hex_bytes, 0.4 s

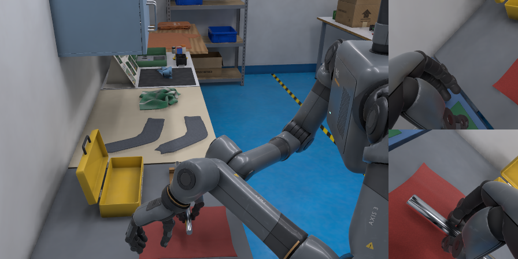R -24 685 870, 1 100 0, -99 1 -10, 7, tips 17 34 123, 24 58 124, 6 58 124, -14 60 121. L -100 609 686, 1 100 1, 99 -1 -13, 32, tips 17 -23 124, 26 -71 125, 6 -71 124, -15 -71 121. Base. Camera 1495, 0 43 90, 100 1 0

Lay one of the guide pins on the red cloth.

844811882800800800FFF800800800800800800800800800800800800800800800800800800AB9800800800800800800800800800800800800800800800
